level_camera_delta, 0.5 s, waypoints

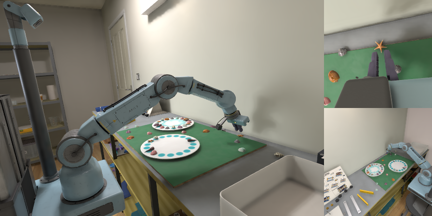R 371 326 892, 41 88 24, 51 0 -86, 13. Camera 1221, -2 20 98, 100 9 0

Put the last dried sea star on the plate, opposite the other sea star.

R546503517502565488500
